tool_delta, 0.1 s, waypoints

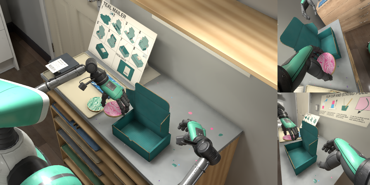R 166 1087 876, -42 82 40, 22 -33 92, 44, tips 15 17 124, 21 76 125, 4 76 125, -12 76 121, -28 78 109. L -102 1158 1078, 0 100 0, -90 0 44, 88, tips 15 5 124, 21 -97 125, 4 -99 125, -13 -93 121, -27 -94 107. Base. Camera 2083, 0 70 71, 100 -1 0

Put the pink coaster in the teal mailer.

R499501500499501501501t500500500m500500500l500500500 L519419504501499509486t500491501i500508501m500501500r500501500l500500500 B500500500
